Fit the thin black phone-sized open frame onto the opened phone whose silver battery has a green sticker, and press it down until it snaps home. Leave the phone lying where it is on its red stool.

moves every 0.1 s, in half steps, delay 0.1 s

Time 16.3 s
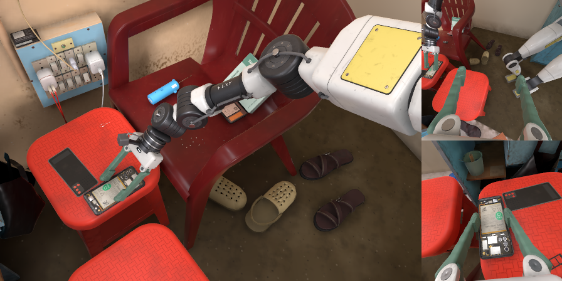C558 R453758363439564453439500579059e555653387 L515685254547562563571515431124e483600137

R507530499500500497500
R509540498500500494500
R510546497
R512552495500500494500
R513554497
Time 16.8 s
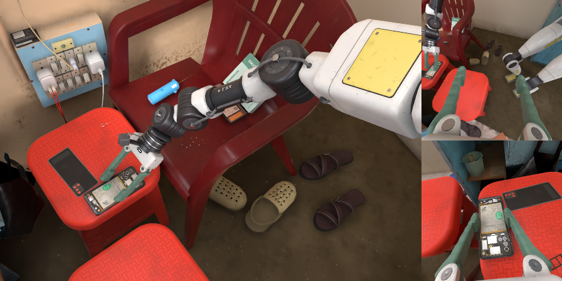C558 R453759363439563453439500579059e554655384 L516684254547562563571515432124e483600137

hold
R510546497
R507532496503500495500
R504516499
R502500499502500499500
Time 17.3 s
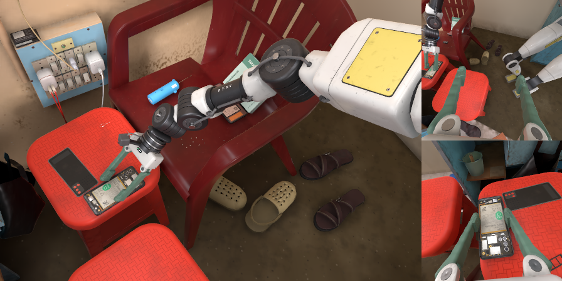C558 R453759363439564453439500579059e554654386 L516685254547562563571515431124e483600137

R508492506502500499525
R524492519
R535494528
R539500527
R525504521
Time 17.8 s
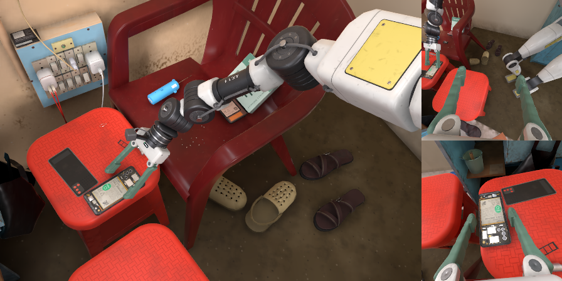C558 R460758369440565454439500579084e560651392 L515685254547562563571515431124e483600137

R511512509
R503514500
R502512499
R501508502
hold
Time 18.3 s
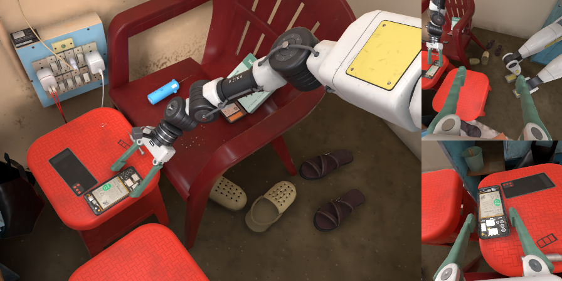C558 R461760369440565453439500579084e560653391 L515685254547562562571515431124e483600137

hold
R499500498500500500488
hold
hold
hold
hold
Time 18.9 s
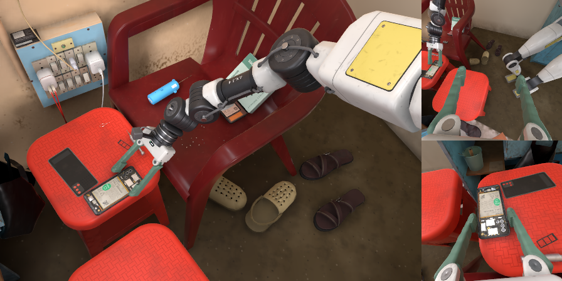C558 R460760369440565453439500579074e560653391 L515685254547562563571515431124e483600137

R500498500
R500496500
R500496500
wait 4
R500502500
R500504500500500500513
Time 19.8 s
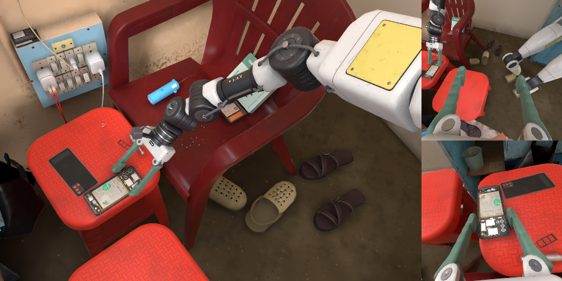C558 R460760369440565453439500579074e560652391 L515685254547562563571515431124e483600137

R500504500
hold
hold
R500500500
hold
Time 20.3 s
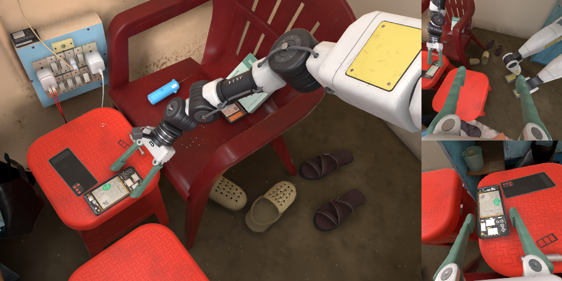C558 R460760369440565453439500579087e560653391 L515685254547562563571515431124e483600137

R500496500
R500478500
R504456502500500500536
R515434511
R523418518
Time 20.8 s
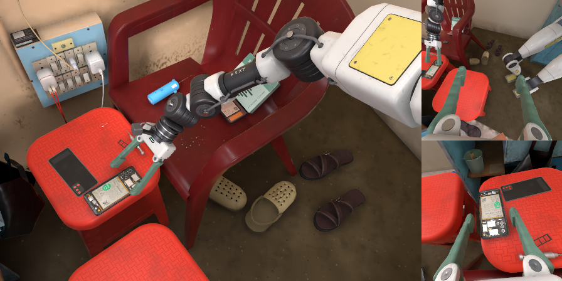C558 R462752370439565454439500579088e564646398 L515685254547562563571515431124e483600137

R527416522
R528424521
R524442516498498501500e530452532
R516460513e520466520
R508480506
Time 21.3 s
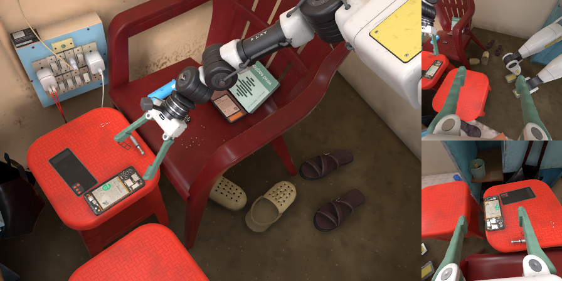C558 R468733375439564454439499579123e573631409 L515685254547562563571515431124e483600137

R503494503
hold
hold
hold
hold
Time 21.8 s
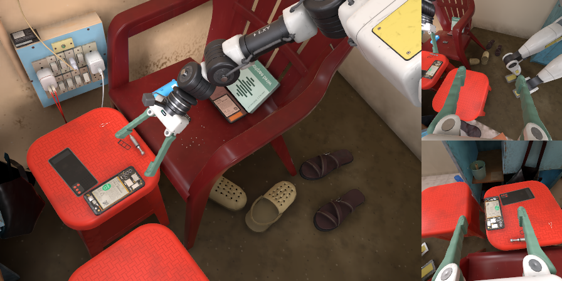C558 R469733375439564453439500579123e574631409 L515685254547562562571515431124e483600137

hold
hold
hold
hold
hold
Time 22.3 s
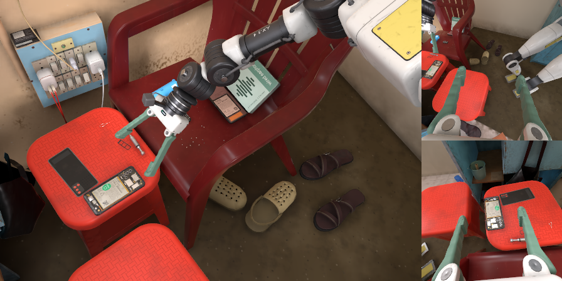C558 R468733375439564453439500579123e574631409 L515685254547562563571515431124e483600137

done
